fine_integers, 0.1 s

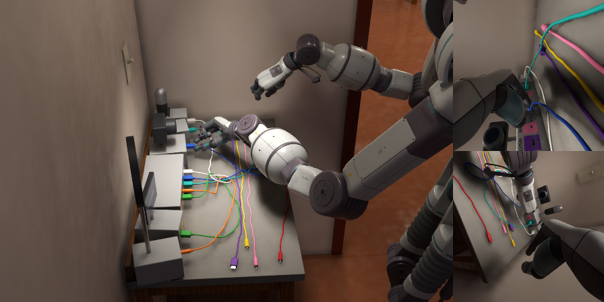R 584 -427 138, 32 -47 -82, 81 58 -2, 8, tips 21 38 153, 24 78 155, 8 54 93. L 781 -217 45, 82 18 -54, -31 94 -15, 8, tips 21 -38 153, 23 -78 155, 9 -54 92. Base. Camera 327 1274 1084, 19 -80 -57, -98 -21 -4
58372,-42732,13806,11754,23062,-3895,779,2113,3793,15324,2377,7777,15515,831,5447,9320,78146,-21656,4487,-4269,20953,210,796,2093,-3776,15326,2331,-7814,15498,863,-5410,9247,0,0,0

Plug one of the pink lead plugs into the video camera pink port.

58910,-41726,13197,12211,22954,-3967,759,2126,3787,15323,2380,7770,15481,826,5448,9333,77215,-21837,4687,-4271,20950,210,685,2127,-3893,15309,2289,-7823,15488,861,-5407,9255,-4,1,-1
